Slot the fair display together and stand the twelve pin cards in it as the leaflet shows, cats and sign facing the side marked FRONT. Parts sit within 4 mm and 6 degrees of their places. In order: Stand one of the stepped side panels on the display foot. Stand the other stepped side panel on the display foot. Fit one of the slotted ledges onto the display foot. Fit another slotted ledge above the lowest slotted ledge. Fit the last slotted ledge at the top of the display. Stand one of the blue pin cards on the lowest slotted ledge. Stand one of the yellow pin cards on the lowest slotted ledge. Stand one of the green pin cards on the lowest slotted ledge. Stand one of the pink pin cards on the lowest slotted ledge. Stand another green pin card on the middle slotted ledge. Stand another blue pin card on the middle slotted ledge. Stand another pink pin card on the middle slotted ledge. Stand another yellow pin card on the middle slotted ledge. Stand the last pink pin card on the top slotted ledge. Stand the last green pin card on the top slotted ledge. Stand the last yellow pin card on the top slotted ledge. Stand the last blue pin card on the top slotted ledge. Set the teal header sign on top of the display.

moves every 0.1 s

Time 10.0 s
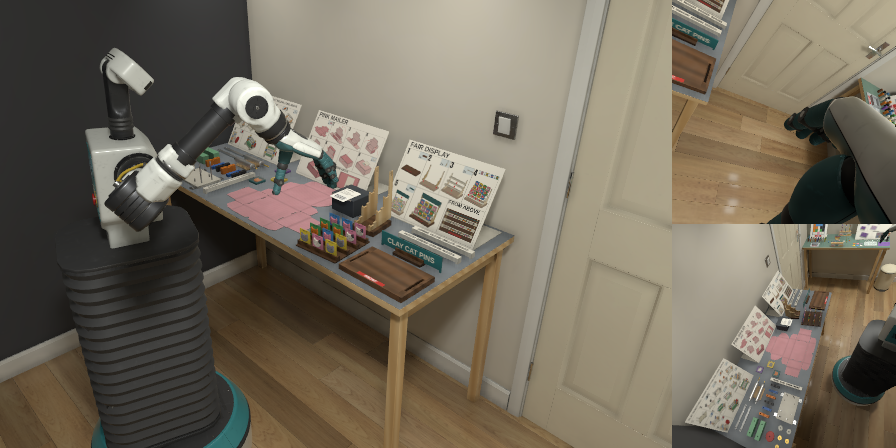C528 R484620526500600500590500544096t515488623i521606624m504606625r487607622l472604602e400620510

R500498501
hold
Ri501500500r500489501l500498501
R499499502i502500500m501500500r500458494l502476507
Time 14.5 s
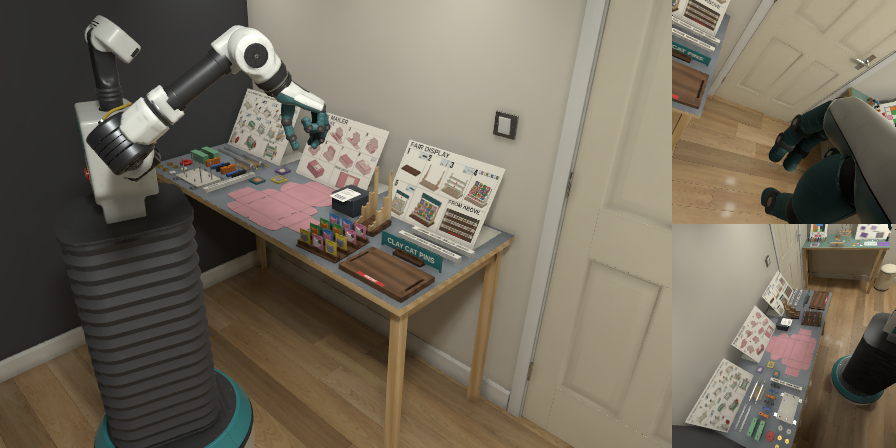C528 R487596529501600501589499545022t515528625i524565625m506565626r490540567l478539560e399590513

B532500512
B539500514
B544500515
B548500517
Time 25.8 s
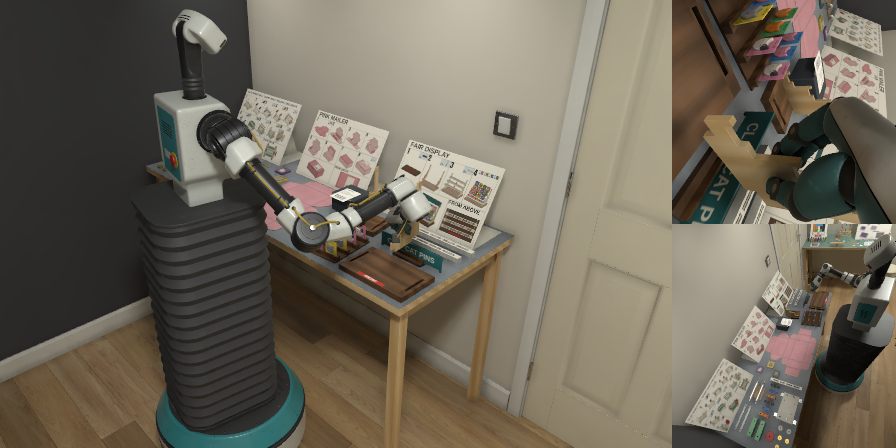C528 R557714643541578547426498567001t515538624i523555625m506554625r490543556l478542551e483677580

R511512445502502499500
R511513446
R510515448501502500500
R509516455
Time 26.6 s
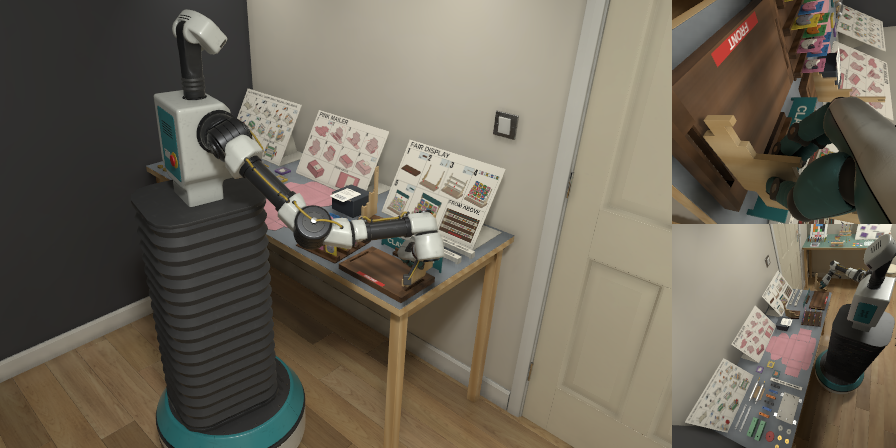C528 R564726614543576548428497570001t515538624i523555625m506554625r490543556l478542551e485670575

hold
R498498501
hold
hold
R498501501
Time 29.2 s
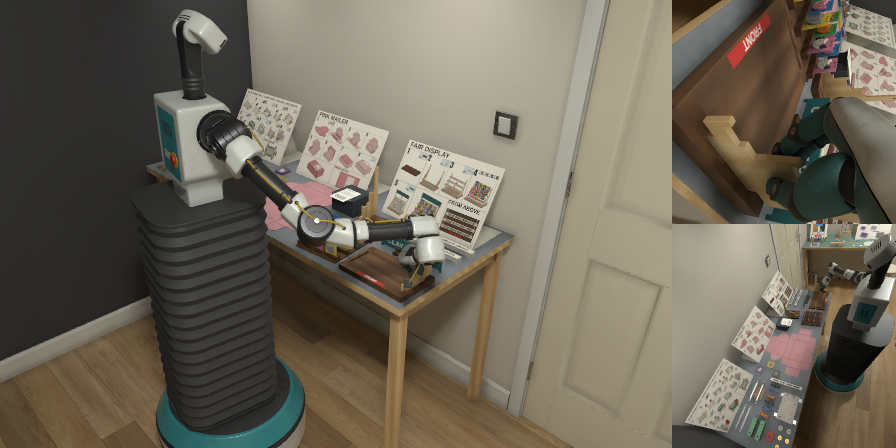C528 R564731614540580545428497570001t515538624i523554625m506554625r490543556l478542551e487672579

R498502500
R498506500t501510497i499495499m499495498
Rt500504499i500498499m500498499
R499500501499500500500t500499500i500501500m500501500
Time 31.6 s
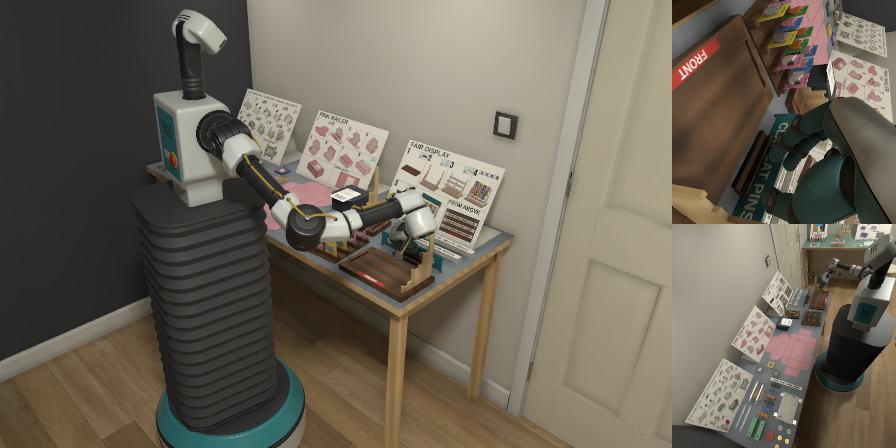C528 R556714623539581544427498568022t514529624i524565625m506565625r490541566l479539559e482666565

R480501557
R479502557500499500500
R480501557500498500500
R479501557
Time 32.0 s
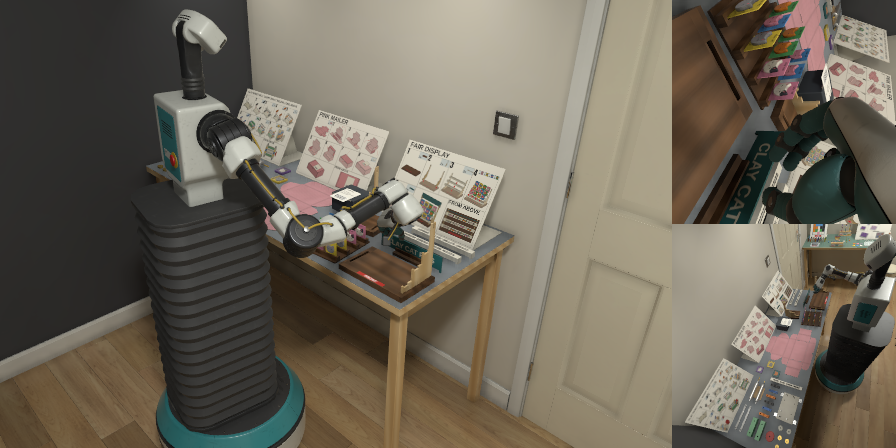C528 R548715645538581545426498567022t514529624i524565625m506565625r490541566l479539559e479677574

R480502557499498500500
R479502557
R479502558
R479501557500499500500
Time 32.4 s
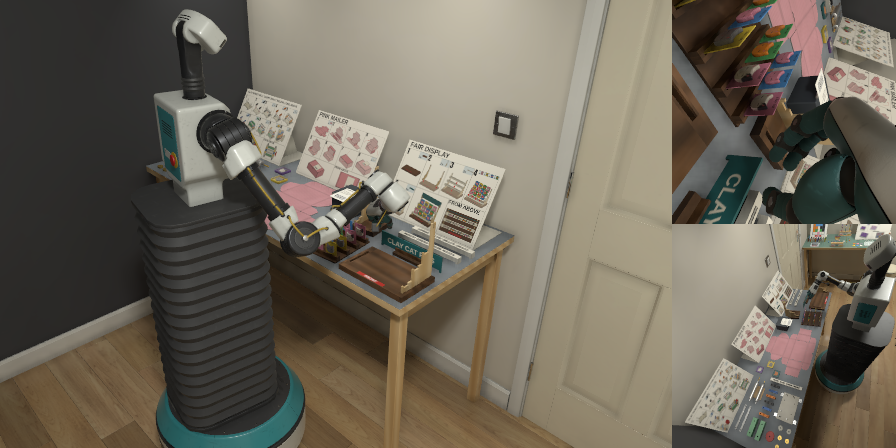C528 R541717667537581545425499566022t514529624i524565625m506565625r490541566l479539559e476690592

R479501557500498500500
R480501556
R479502556499498500500
R479502556
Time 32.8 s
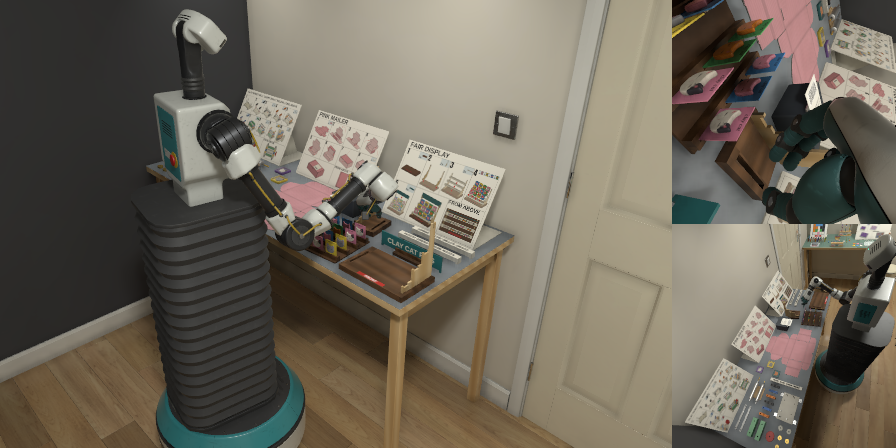C528 R533718689536582545423499564022t514529624i524565625m506565625r490541566l479539559e470697616

R479501557499498499500
R480502556
R481502553
R483504548500499500500
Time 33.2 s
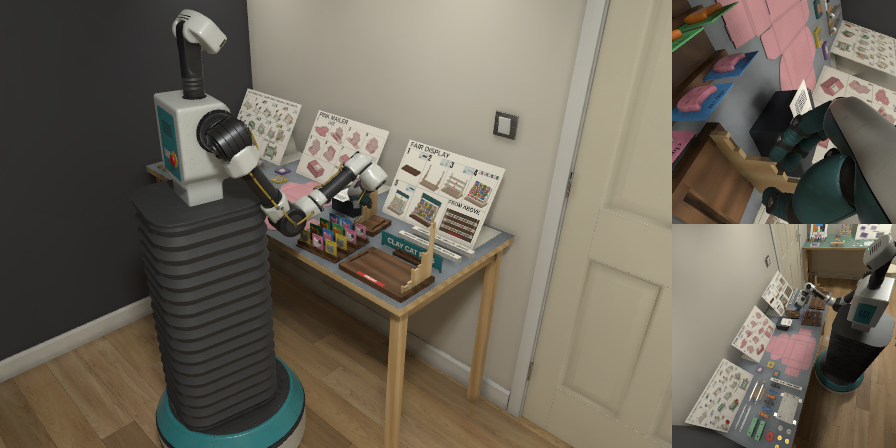C528 R526720710536582545422500563022t514529624i524565625m506565625r490541566l479539559e463697638

R490507535
R498508521
R501506509
hold
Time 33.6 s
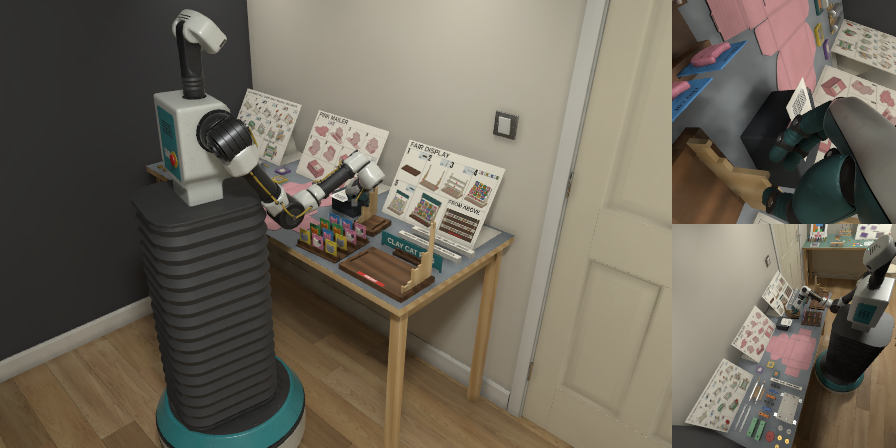C528 R525723718535582545421499562022t514529624i524565625m506565625r490541566l479539559e461695647

hold
R498499500
R501504503
R504510507
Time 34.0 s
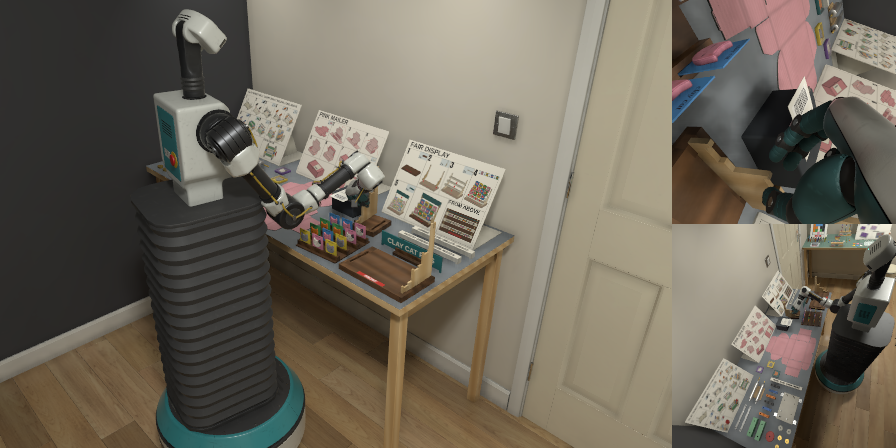C528 R526724718535582545422499562022t514529624i524565625m506565625r490541566l479539559e461695647

R506514509
R506516510t501505500i500495500m500495500
R506515509
R505512508i500494500m500495500
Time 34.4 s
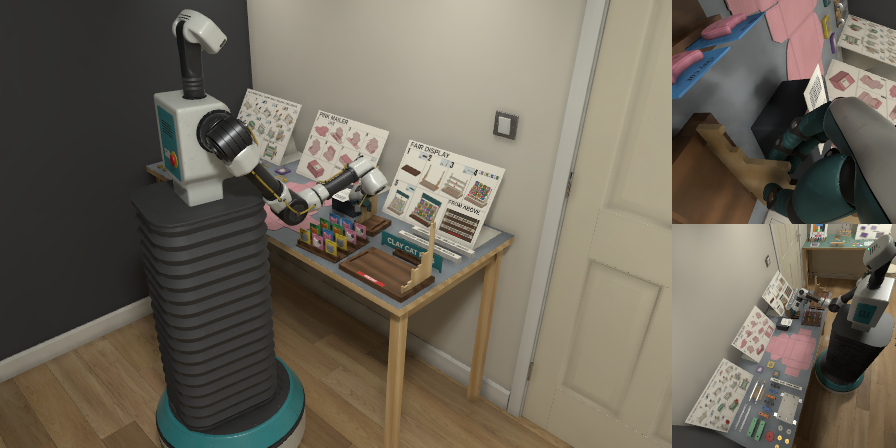C528 R529730722535582545421499562013t515533624i524561626m506561625r490541566l479539559e464693649

R502507505t500504500i500494500m500495500
Ri500494500m500495500
Rt500503500i500494500m500495500
Rt500504500i500494500m500495500
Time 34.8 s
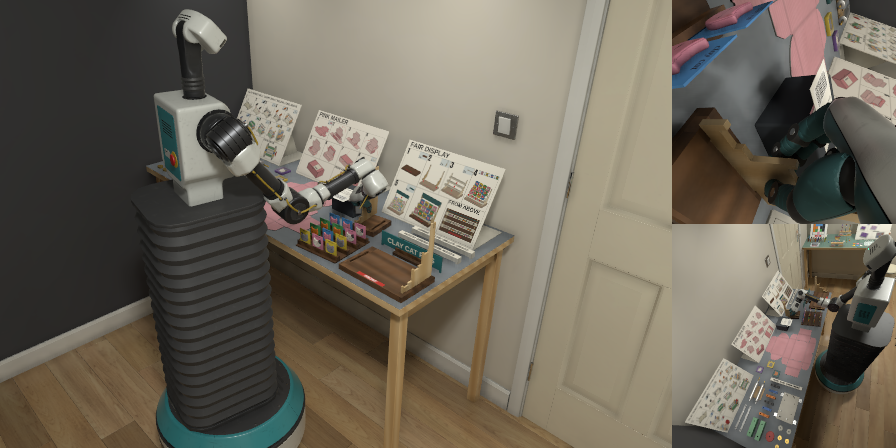C528 R529732723535582545421499562004t515536624i524555626m506555625r490541566l479539559e465692650

Rt499500500i500498499m500495500
R499499500t500504499i499497498m500499499
Rt501510497i498495498m500498498r500500498l500500499
R500500500t502516495i498493498m500496497r500500497l500500497
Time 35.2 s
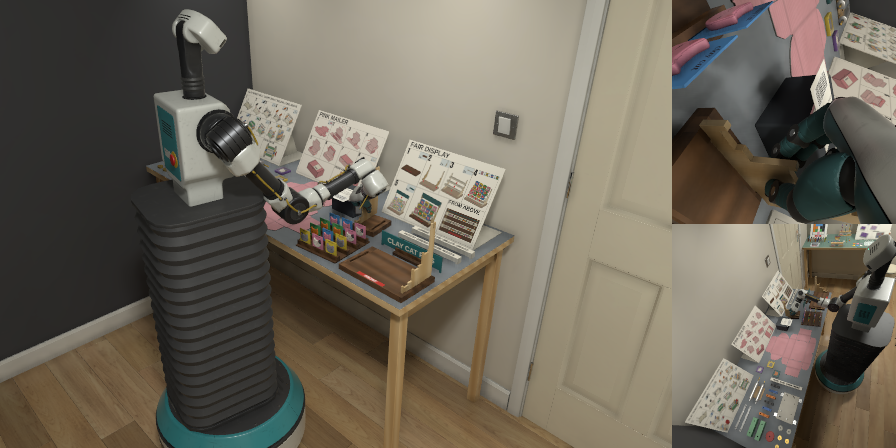C528 R529732723535582545422499562002t515537624i524554626m506554625r490541565l479539558e465692650

Ri498493497
Rt502514495i498491497m499493497r500500497l501500498
Rr500500497l501501498
Rl501501498
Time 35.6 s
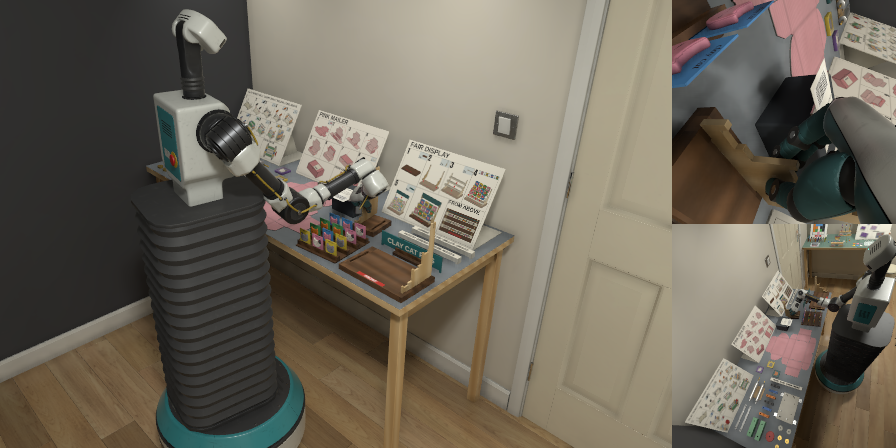C528 R529732723535582546422499562001t515537624i523553626m506554625r490541561l479540556e465692650

Rr500500497l500500498
Rl500500498
hold
R499497500r500501498l500501498
R499494500
R499487500
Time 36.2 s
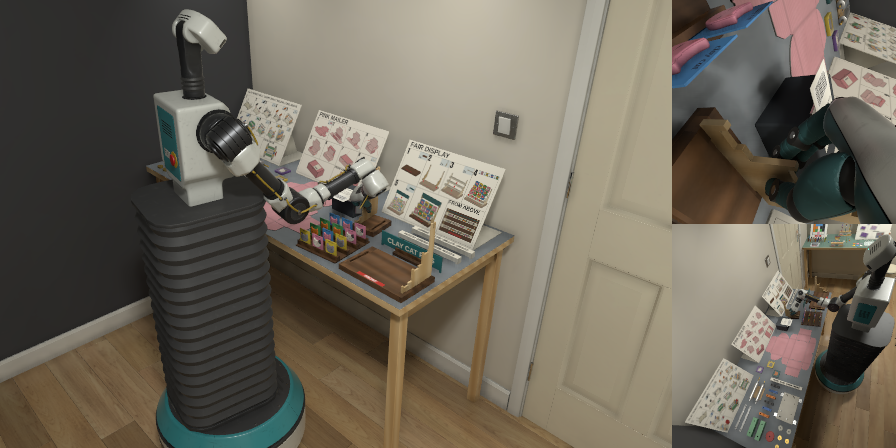C528 R529732722535582545422499562001t515537624i523553626m506553625r490541557l479541552e465692650

R499479500m500494497r499501499l500501499
R499478500
hold
Rr500501499
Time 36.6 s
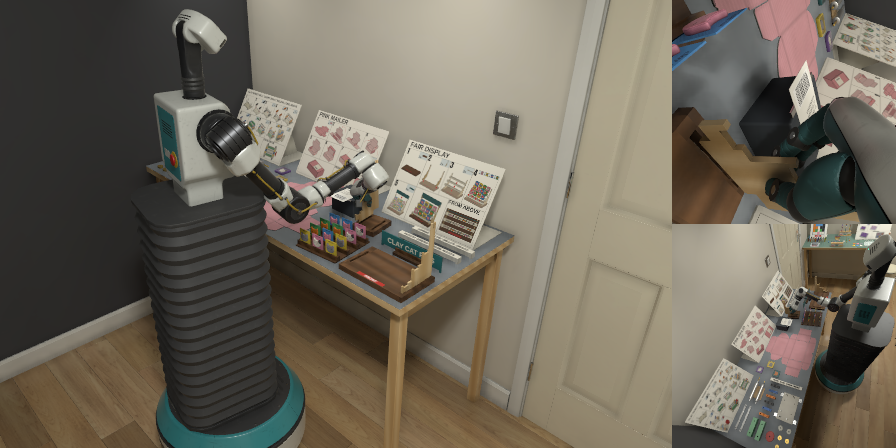C528 R530725722535582545422499562001t515537624i523553626m507553625r490542557l478542551e465691650

hold
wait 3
R498497500
hold
hold
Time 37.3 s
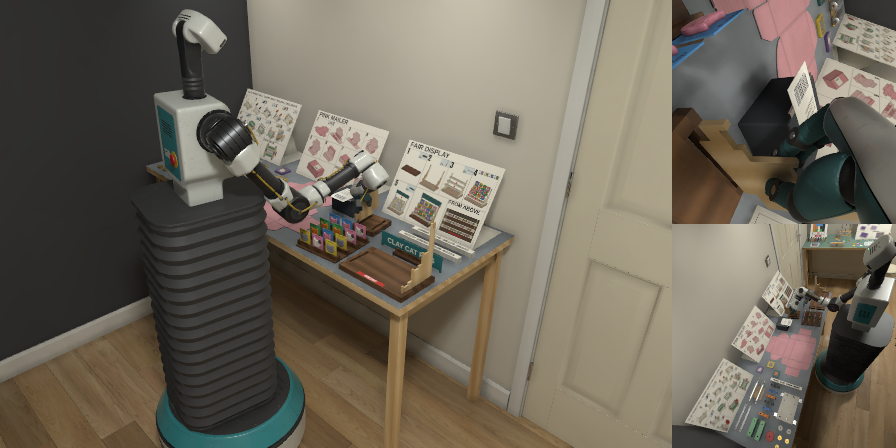C528 R529725722535582545422499562001t515537624i523553626m507553625r490543556l478542551e465691650

hold
R500493494
R502487485500501500500
R505479471501502500500
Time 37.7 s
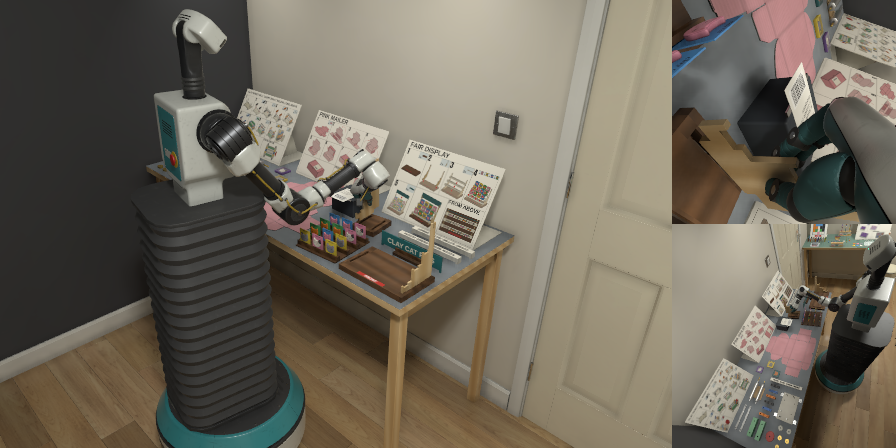C528 R530722719535582545422499563001t515537624i523553626m507553625r490543556l478542551e465692648

R506474461501502500500
R505473452502502500500
R502477447502502501500
R498485443502503501500
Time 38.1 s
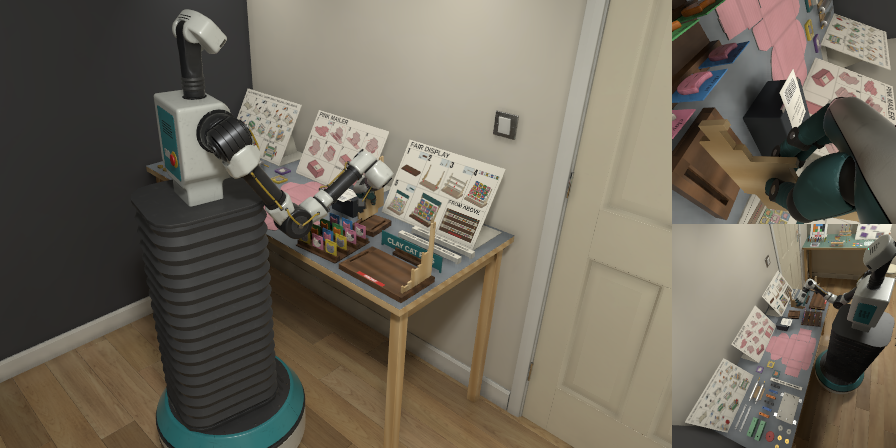C528 R532713700537581546424497565001t515537624i523553626m507553625r490543556l478542551e468696633

R494491441502503501500
R490500442502503500500
R486506442502502500500
R483512444502502501500
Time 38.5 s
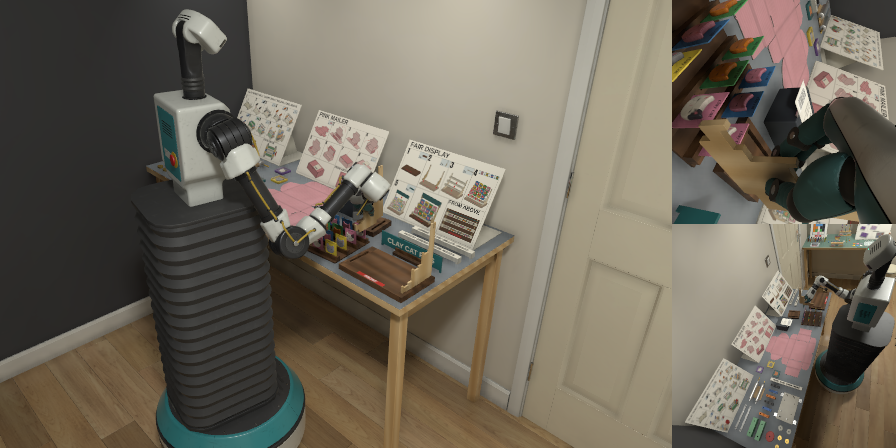C528 R528714677538580547427496568001t515537624i523553626m507553625r490543556l478542551e467698604

R482514445502502501500
R483517449502502501500
R485518455501502500500
R490519471
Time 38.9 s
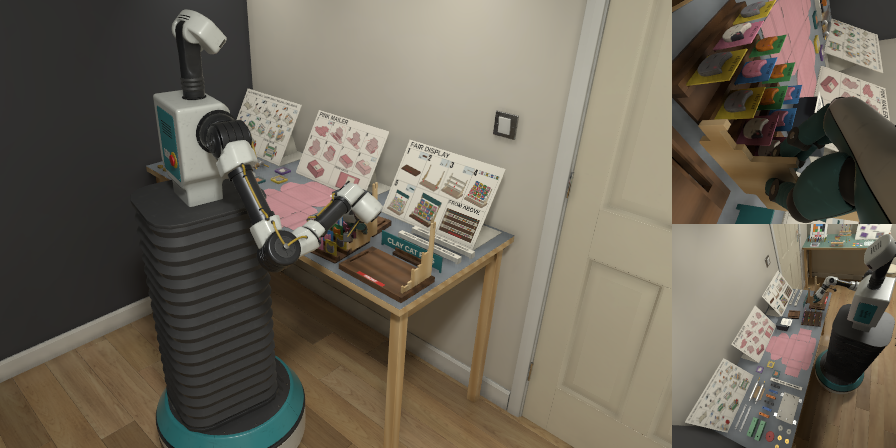C528 R522721658539579547429494570001t515537624i523553626m507553625r490543556l478542551e463687572

R495518486
R499512498
hold
R500500501
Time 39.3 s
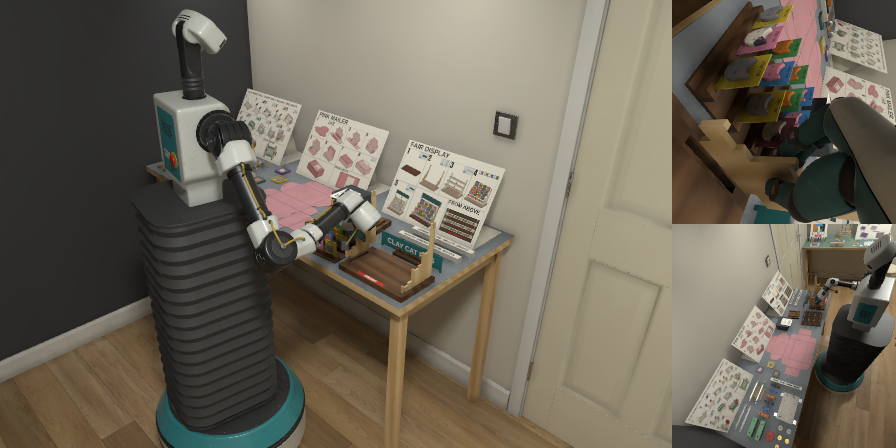C528 R522725657539579547429494570001t515537624i523553626m507553625r490543556l478542551e461686569

hold
hold
hold
hold
R500499502
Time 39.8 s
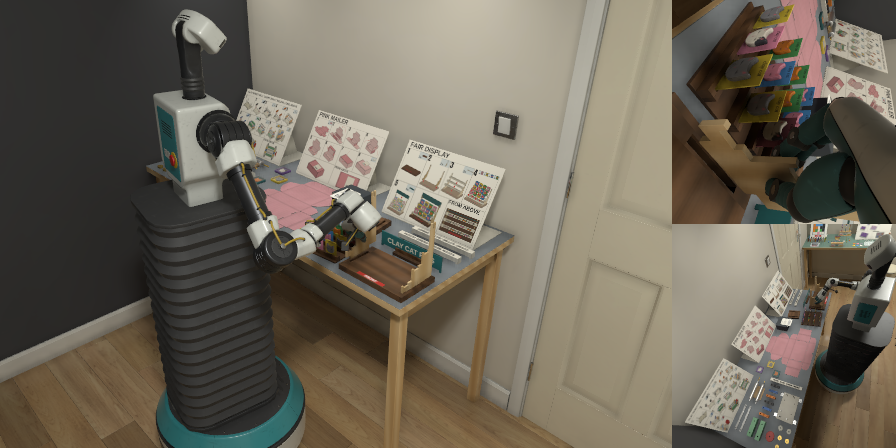C528 R522725656539579547429494570001t515537624i523553626m507553625r490543556l478542551e461686569

hold
hold
hold
R500502501
R500506501
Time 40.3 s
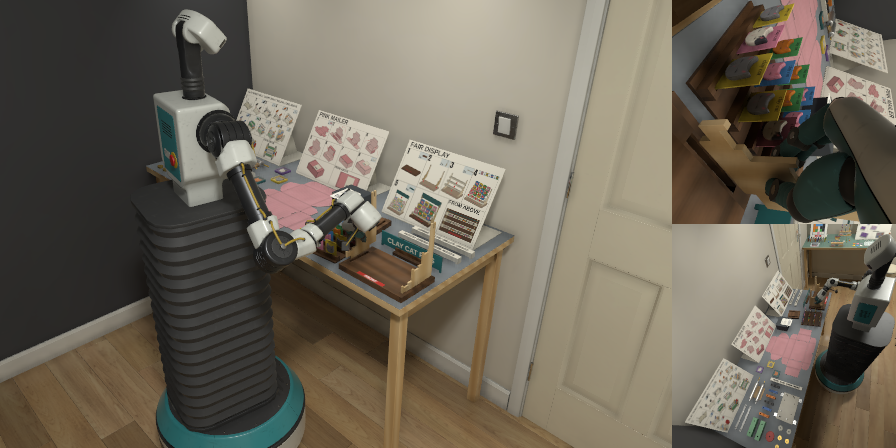C528 R522726657539579547429494570001t515537624i523553626m507553625r490543556l478542551e461686569

R500508501
R499507501
R498503500
R497501499
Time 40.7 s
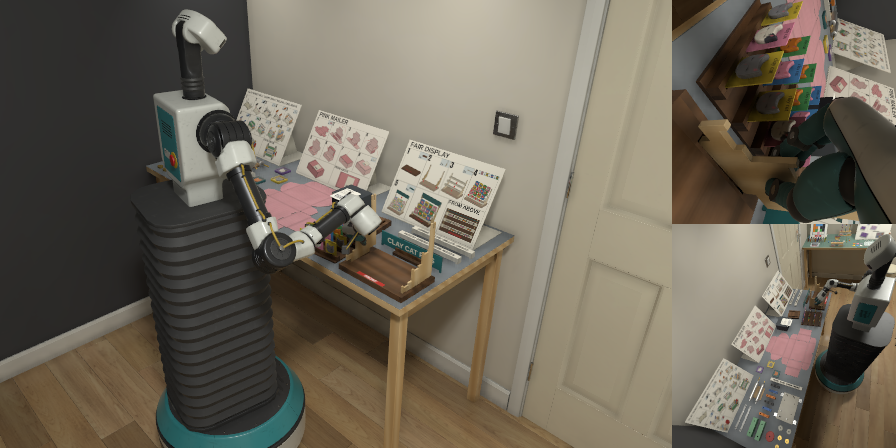C528 R522729657539579547429494570001t515537624i523553626m507553625r490543556l478542551e460688571

R499501500498500502500
R501503502497500503500
R502503503497500503500
hold
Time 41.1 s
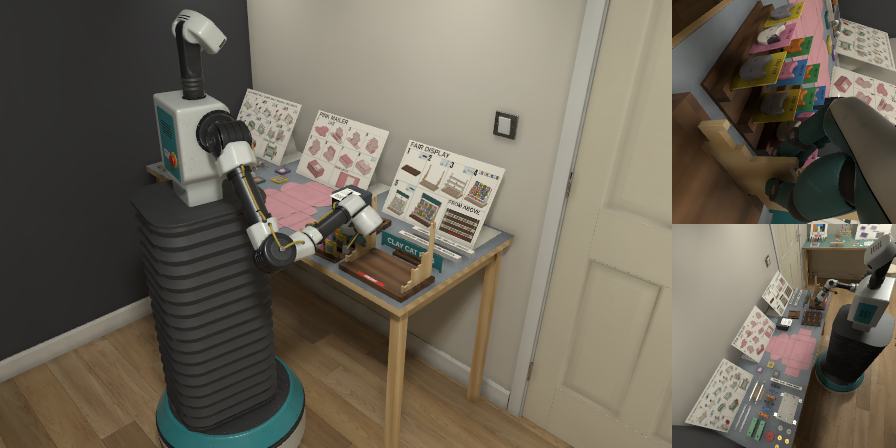C528 R522730657537582545429493570001t515537624i523553626m507553625r490543556l478542551e460690573

R500500501
Rt502515495i499493497m499494497
hold
hold
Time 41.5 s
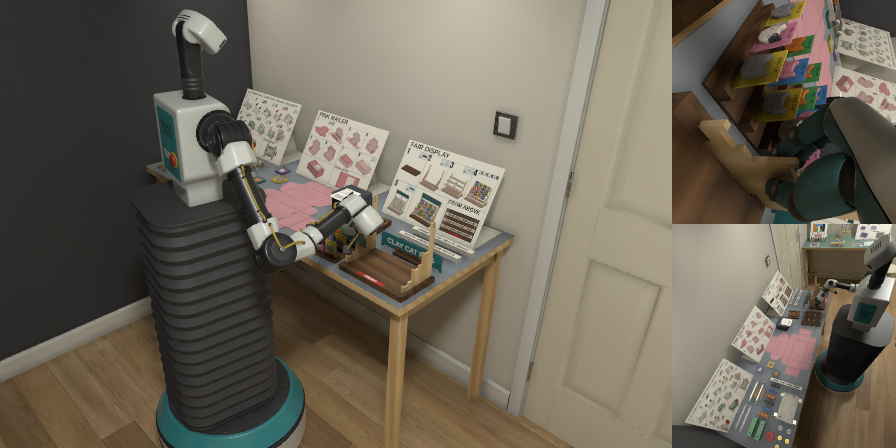C528 R522731657536582544429494570001t515537624i524553626m506554625r490543556l478542551e460690574

R499502501
R499505501t501511496i499495498m499495498
R499505501t500504499i500498499m500498499
Rt500499500i500501500m500501500
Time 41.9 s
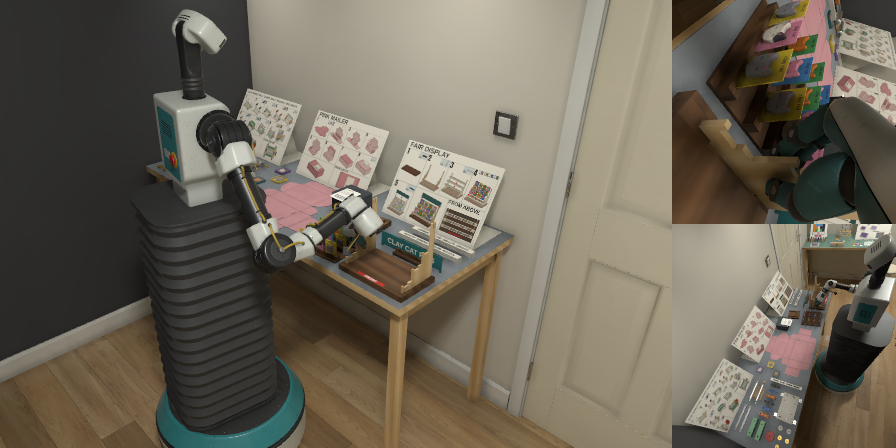C528 R522732657536582544429494570002t515536624i525553626m506554625r490543556l478542551e460691574

Rt500497500i500503500m500503500
Rt500495500i499505500m500505500
Rt501492500i499510500m500509500r500500503l500498504
R500498501t500496500i499508500m500507500r500499504l500499503
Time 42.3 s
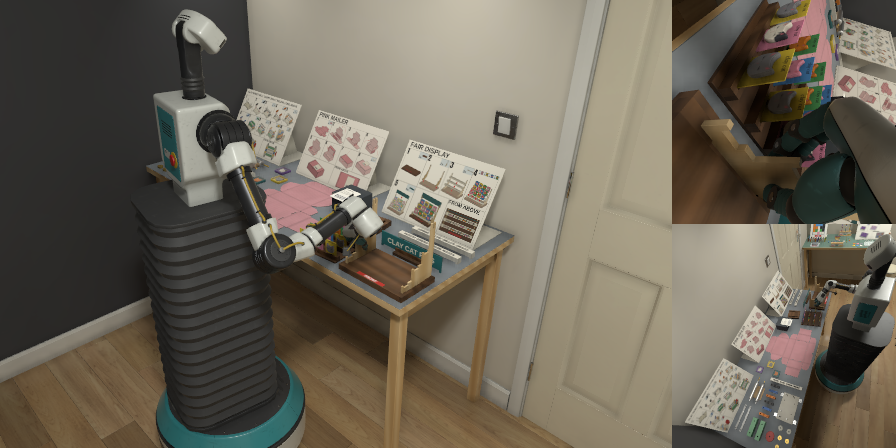C528 R522733657536582544429494570016t515530624i524561626m506561625r490542558l478541553e460691575

Rt500499500m500504500r500498507l501498506
Ri500501500r500499504l500500503
Rr500501503l500500503
Rr500500502l500500502
Rr500500502
